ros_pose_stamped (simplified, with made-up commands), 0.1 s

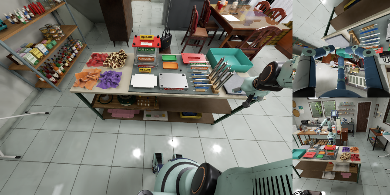R 374 -284 1102, 40 -42 -81, 85 50 16, 29, tips 0 -28 144, 17 10 142, -17 10 142. Base. Camera 43 213 1507, 55 3 -84, 5 -100 0
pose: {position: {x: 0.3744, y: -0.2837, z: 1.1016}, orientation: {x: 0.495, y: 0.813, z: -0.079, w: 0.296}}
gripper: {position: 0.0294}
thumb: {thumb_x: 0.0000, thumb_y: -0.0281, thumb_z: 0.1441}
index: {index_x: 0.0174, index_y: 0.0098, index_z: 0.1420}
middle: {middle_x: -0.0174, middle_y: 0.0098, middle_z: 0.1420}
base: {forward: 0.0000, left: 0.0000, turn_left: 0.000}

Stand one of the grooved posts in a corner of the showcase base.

pose: {position: {x: 0.3814, y: -0.2907, z: 1.0921}, orientation: {x: 0.545, y: 0.768, z: -0.052, w: 0.332}}
gripper: {position: 0.0554}
thumb: {thumb_x: 0.0000, thumb_y: -0.0363, thumb_z: 0.1460}
index: {index_x: 0.0315, index_y: 0.0182, index_z: 0.1465}
middle: {middle_x: -0.0316, middle_y: 0.0182, middle_z: 0.1465}
base: {forward: 0.0000, left: 0.0001, turn_left: 0.000}
